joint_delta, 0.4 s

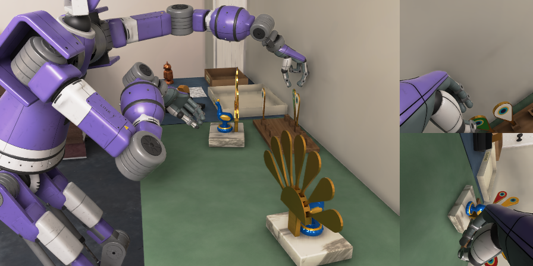R joints 73 9 -78 131 1 -102 -9, 390 87 929, 72 -28 -64, 24 96 -16, 4, tips 15 37 124, 21 56 125, 4 56 125, -12 57 122. L joints 127 45 -104 65 73 -52 41, 704 342 994, 6 2 -100, -98 -21 -6, 22, tips 15 -29 125, 23 -65 126, 6 -65 126, -10 -41 66. Torso joints 410. Base. Camera 542 -1119 1371, -11 93 -36, 99 11 -2

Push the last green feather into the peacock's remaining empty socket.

R500500500500500500500501t500500500i501500501m500501500 L470509496517463532535482t500490500i500511500m500510500r500500500 B500500500
